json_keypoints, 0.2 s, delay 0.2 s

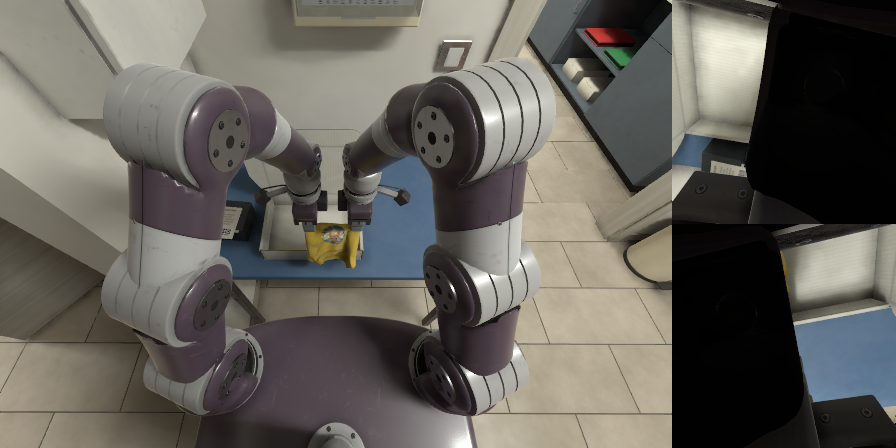R 381 -49 235, 0 0 -100, 100 -1 0, 5. L 380 65 235, 0 0 -100, -100 0 0, 7. Base. Head 0 58. Camera 11 0 830, 53 0 -85, 0 -100 0
{"right": {"points": [380.9, -49.7, 355.4, 368.0, -49.2, 235.4, 393.4, -49.5, 235.4]}, "left": {"points": [380.3, 64.6, 355.5, 366.6, 64.7, 235.5, 393.7, 64.7, 235.5]}, "base": [0.0, 0.0, 0.000], "head": [0.000, 1.012]}

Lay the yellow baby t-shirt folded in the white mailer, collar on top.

{"right": {"points": [378.9, -40.0, 326.0, 369.5, -39.8, 206.0, 389.5, -40.1, 206.1]}, "left": {"points": [379.8, 74.1, 325.3, 366.7, 74.3, 205.3, 392.7, 74.3, 205.3]}, "base": [0.0, 0.1, 0.000]}
